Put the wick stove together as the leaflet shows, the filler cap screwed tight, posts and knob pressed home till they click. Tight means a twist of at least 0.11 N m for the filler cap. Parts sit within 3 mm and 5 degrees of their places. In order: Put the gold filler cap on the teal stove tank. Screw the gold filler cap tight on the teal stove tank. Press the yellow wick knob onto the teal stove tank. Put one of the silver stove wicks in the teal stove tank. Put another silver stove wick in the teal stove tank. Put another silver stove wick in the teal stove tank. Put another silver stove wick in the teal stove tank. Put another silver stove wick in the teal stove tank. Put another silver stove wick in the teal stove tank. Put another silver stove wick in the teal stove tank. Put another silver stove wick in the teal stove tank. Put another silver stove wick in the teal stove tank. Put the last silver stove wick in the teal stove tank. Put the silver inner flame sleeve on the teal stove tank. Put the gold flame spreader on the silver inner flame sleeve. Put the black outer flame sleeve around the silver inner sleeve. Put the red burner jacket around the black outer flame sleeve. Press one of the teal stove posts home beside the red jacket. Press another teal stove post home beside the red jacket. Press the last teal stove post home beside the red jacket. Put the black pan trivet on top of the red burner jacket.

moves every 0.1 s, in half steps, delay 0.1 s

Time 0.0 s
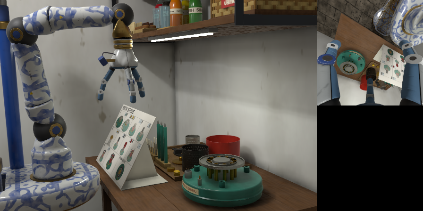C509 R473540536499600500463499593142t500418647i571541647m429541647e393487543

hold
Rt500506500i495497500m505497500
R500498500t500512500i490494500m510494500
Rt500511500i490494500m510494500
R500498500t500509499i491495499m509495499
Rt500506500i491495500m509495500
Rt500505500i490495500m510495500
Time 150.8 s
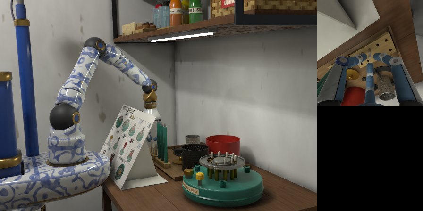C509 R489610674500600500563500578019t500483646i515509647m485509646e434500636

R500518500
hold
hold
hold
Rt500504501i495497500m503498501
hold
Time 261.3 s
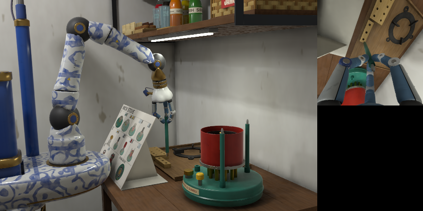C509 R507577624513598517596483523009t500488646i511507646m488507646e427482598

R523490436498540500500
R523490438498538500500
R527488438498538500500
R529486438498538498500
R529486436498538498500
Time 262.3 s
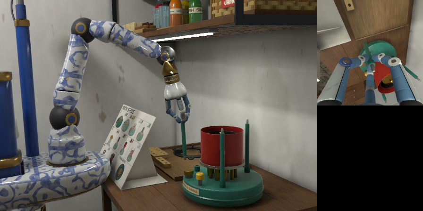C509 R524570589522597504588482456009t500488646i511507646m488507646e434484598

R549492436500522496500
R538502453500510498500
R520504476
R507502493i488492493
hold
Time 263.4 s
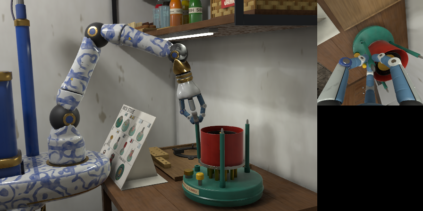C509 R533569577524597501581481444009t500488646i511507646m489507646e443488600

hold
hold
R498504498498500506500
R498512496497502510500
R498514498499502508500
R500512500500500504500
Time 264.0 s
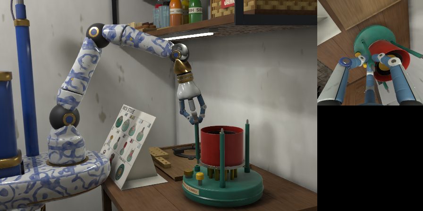C509 R533571577520598500581483444009t500488646i511507646m489507646e446489601

R498512500
R500512500
R500514500
R500516500
R500512500
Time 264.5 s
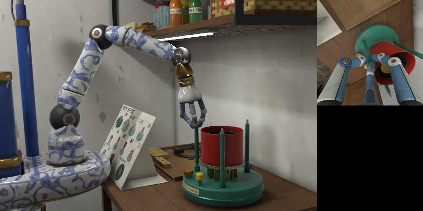C509 R533574577519598500581484444009t500488646i511507646m489507646e447490602

hold
hold
hold
R500510500t500522487i475485482m526485480
R500518500t500534474i462478462m539478460
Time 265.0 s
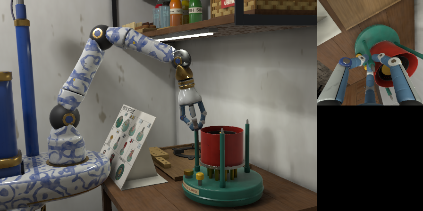C509 R533576577519598500581484444008t500489646i511507645m489507645e448490602

R500524500t500539465i457475448m543475447
R500532500i457474448
R500538500t500536468i457474448
R502542500m542473449
R502542500
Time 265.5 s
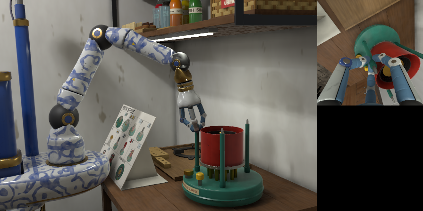C509 R532578577521598500581483444007t500493642i511508645m491510644e448490602

Rt500533471i457473447m541472450
hold
hold
R504516498t500532474
R504498498
R504496498
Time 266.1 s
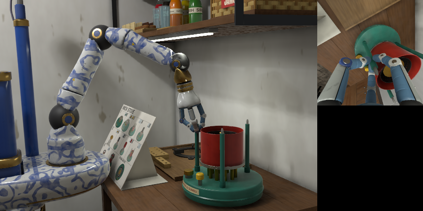C509 R532578577520598499581483444007t500493642i511508645m490510644e447490602

Rt500533471
hold
hold
Rt500519487i472483478m527482479
R502498498t500500501i499500500m501500500
Rt500499500i501500500m499500500
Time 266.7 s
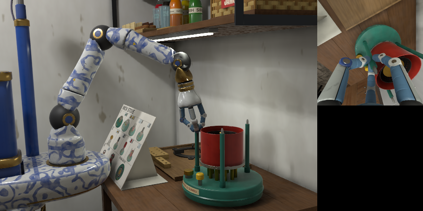C509 R532577577519598500581484444009t500492643i512508646m490510645e448490602

Rt500499499i501501499m499500499
Rt500499499i501500499m500500499
R502500500t500499499i501501499m499501499
Rt500490502i507504500m492503501
R500496500t500486503m491503501
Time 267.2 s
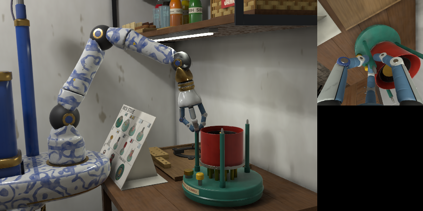C509 R533577577519598500581484444017t500487643i516510646m486512645e448490602

R496476502t500487503m493501501
R487456509500498500500t500494502i503501501
R471462532498484502500t500499501m498499501
R457482559494470503500
R455508581492454503500
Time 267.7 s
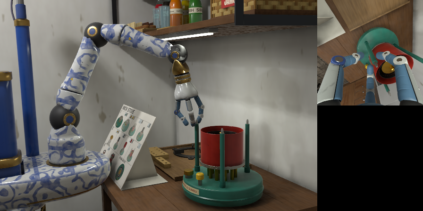C509 R527570583518598500587484454034t500475647i521513647m478512647e440486600

R458526591490444505500
R470536592490438505500
R479540591489434507500
R485540585491434507500e510508529
R489540581492434505500
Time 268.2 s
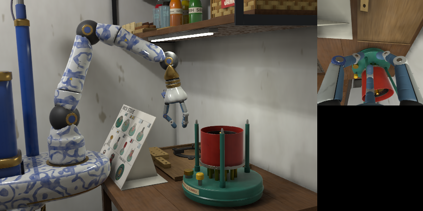C509 R519579606514599500599486509034t500475647i522513647m478512647e436486604

R494540578492434505500
R496538576494434505500
R500536576494434505500
R502536574494434505500
R504536575496434506500
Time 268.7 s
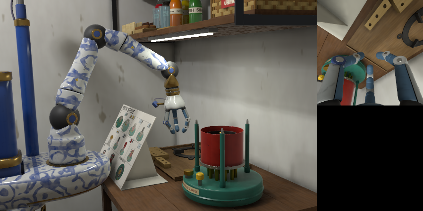C509 R518589627509600499576494565034t500475647i522513647m478512647e442490612

R504536575496432506500
R506536575496434504500
R508538579498434504500
R509538583498434506500
R509540585498432506500
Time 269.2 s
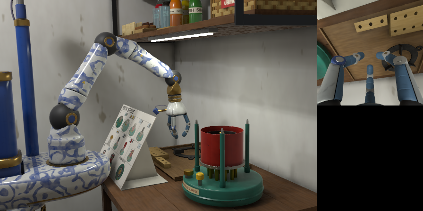C509 R520599647504600499525500597034t500475647i522513647m478512647e451498620

R511542589500434504500e537548541
R512544593500436504500
R510546599500442504500
R510548595502452502500
R506548579502468500500
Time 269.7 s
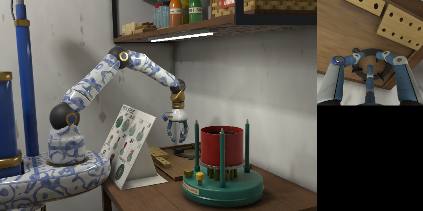C509 R522611672500600499470501595034t500476647i522513647m478512647e461513631

R501544558502486500500
R499528532
R499510510502500498500
hold
hold
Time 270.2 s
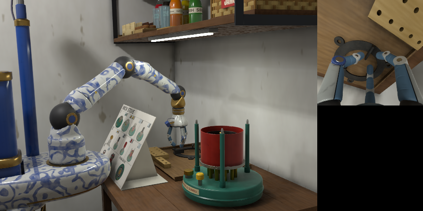C509 R522618680500600500464500593034t500476647i522513647m478512647e463520636

R500518498500500500500i499499500m501500500
R498536494t500505498i493496497m507496497
R498540496t500501500i499499500m502499500
R498532498t500506498i493496497m508496497
R498518500t500499501i502501501m498501501
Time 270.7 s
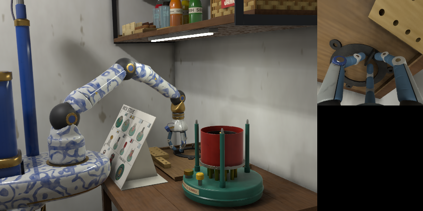C509 R522625679500600500464500593025t500479646i518510646m482510646e465523637

hold
hold
hold
Rt500505500i497498500m504498500
Rt500505500m504498500
Rt500505500i496498500m504498500
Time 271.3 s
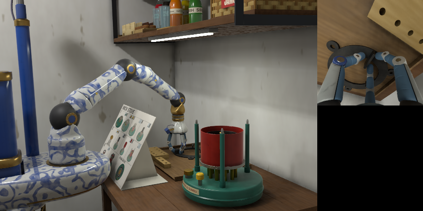C509 R522626679500600500464500593025t500480647i518511646m482510646e465523637

Rt500505500i496498500m504498500
Rt500505500i496498500m504498500
Rt500505500i496498500m504498500
Rt500505500i496497500m504497500
Rt500503500i496497500m504497500
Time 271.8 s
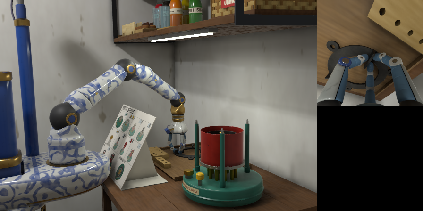C509 R522626679500600500464500593012t500487647i513508647m487508647e465523637

Rt500499500i500499500m505497500
Rm505496499
Rm506496499
Ri501500500m506496499
Rt500510495i490494494m510493493
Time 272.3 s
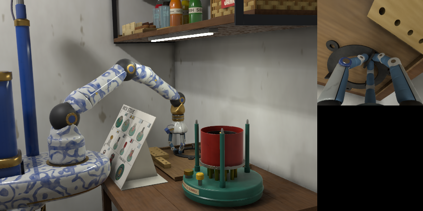C509 R522626679500600500464500593009t500486647i512507647m493505647e465523637

Rt500518491i480489488m518488486
Rt500523487i475486482m523485479
Rm521485481
R500492500
R500480500
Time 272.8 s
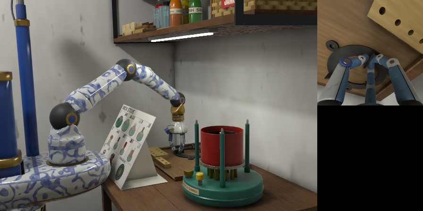C509 R522626679500600500464500593001t500488646i507505644m496505645e465523637

R500470500m522485481
R500466498
R492466497
R480472494
R471482492
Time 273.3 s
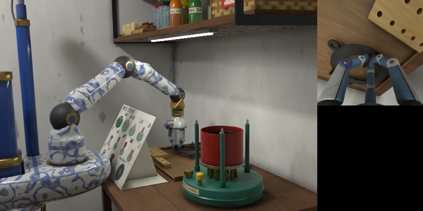C509 R520619679500600500464500593001t500488646i507505644m496504645e463518635

R465492489
R461496489
R459496489
R459498487500502500500
R461498487
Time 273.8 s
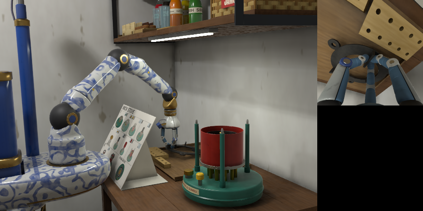C509 R510619676500600500464500593001t500488646i507505644m496504645e457511633

R469502491
R482508495
R492508497
hold
R500500500
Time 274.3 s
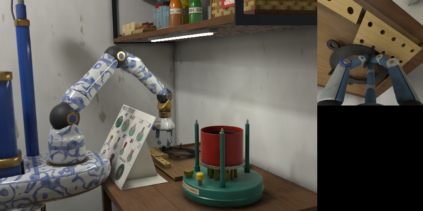C509 R506620675500600500465500593001t500488646i507505644m496504645e455509633

hold
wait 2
R500502498t500512494i488492492m513491491
Rt500501499i499499499m501499499
Rt500499500i501500500m499500500
Rt500499500i501501500m499500500
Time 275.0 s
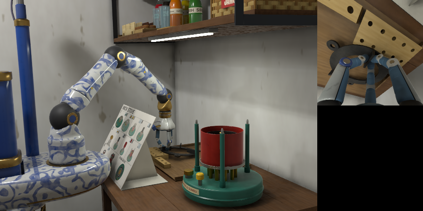C509 R506620674500600500464500593003t500487647i508505645m496505646e455509633

R498500500t500498500i501501500m499501500
Rt500498500i502501500m498501500
Rt500492500i507504501m489505500
R500498500t500485499i513507501m484507500
R500482500500502502500t500478499i517509501m481509500e492494501
R502464500500506504500t500480499i518510501m482509500
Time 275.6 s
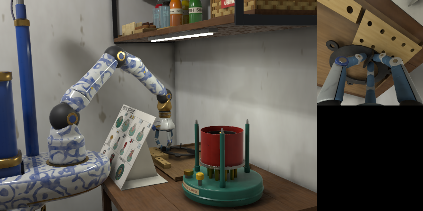C509 R506620674500600500465500594028t500475646i518511646m483511646e455509633

R500468500495514508500t500484501i518510501m483509501
R502484498493522515500t500486501i517510501m483509501
R502494500490528519500t500490500i514507500m486508500
R502494500490530519500t500494500i508504500
R500494500489530517500
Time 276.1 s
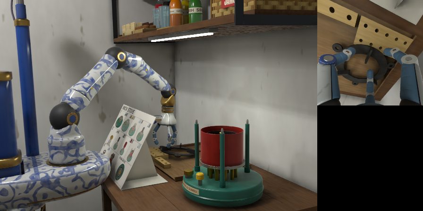C509 R506614674488599496482502598081t500450646i542524647m459524647e457512634

R502494498489530517500
R502496498487528517500
R502496498487528517500
R500500498487524515500
R500504498489520511500
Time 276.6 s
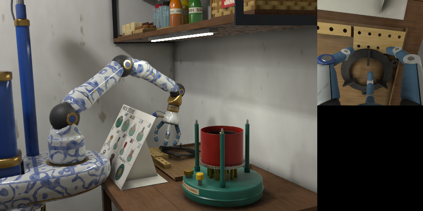C509 R506613674471595489507513599086t500449647i544525647m456526646e463522637

hold
R500502500498504502500
hold
hold
R498516496500496502500
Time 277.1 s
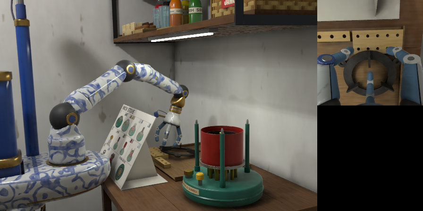C509 R506613674467594487513518597086t500449647i544525647m456526646e465524638

R497532494
R498534496500496502500
R498528498
R498522500500500500500
R500518500
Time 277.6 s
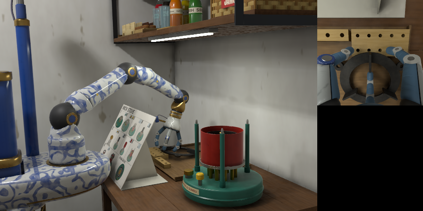C509 R505620673466593486510518598086t500449647i544525647m456526646e466528639

R500512500
hold
hold
hold
Rt500505500i496498500m504497500
hold
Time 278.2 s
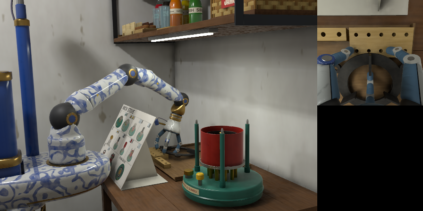C509 R505622673466593486511518598086t500449647i544525647m456526646e466528639

Rt500505500i496498500m504497500
Rt500505500i496497500m504498500
Rt500505500i496497500m504498500
Rt500505500i495497500m504498500
Rt500505500i495497500m504498500
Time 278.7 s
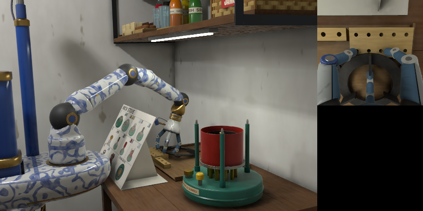C509 R505622673466593486511518598070t500457647i538522647m462522646e466528639

Rt500505500i495497500m504498500
Rt500505500i495497500m504498500
Rt500505500i495497500m504498500
Rt500505500i495497500m504497500
Rt500505500i495497500m504497500
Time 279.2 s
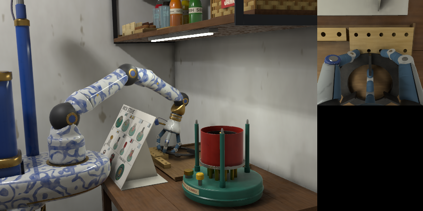C509 R505622673466593486511518598055t500465647i530517647m468519647e466528639

Rt500505500i495497500m504498500
Rt500501500i494497500m504498500
Rt500501500i498499499m501500500
Rt500507498i491496497m508495498
Rt500514495i484492493m515491494
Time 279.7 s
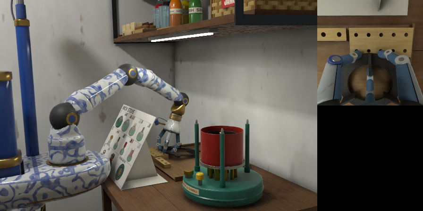C509 R505622673466593486511518598046t500469647i526514647m471516647e466528639

Rt500517494i480490491m520488492
R502496500t500513495m519489492
R502492500
R502486500
R500480500i486497494
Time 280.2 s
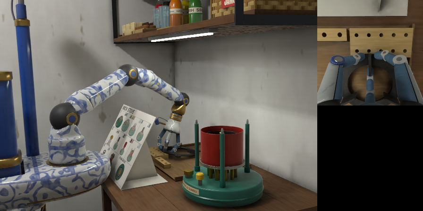C509 R505621673465593486511519598035t500477644i520507644m471516647e467529639

R500474500503500492500
R500468500505500486500
R500458500508500481500i487499495m521488490
R498456500510500481500
R497452492507500483500
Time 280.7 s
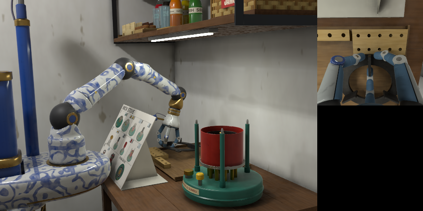C509 R505614673474596490512514598035t500478644i520507644m470517647e461519637

R496444478i487500495
R491434457503500490500e462440471
R487428433503500490500
R487426417503500488500t500506498i486501495
R489428409505500486500
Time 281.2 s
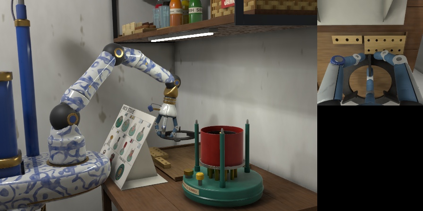C509 R503599660481598492513510599035t500478644i520507644m470517647e452502627

R494434405505500486500
R494438403503500486500
R496440401503500486500i486502496m522487490
R500442400503502486500
R504444398503502484500
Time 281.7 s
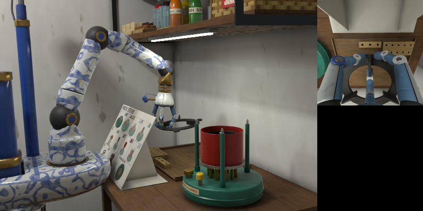C509 R502584635491599496514505599035t500479644i519508644m469517647e439488609

R506448398505500484500
R508450398505500484500
R510452397503502484500
R512454397503502486500
R514458397505500486500t499505498i486503495
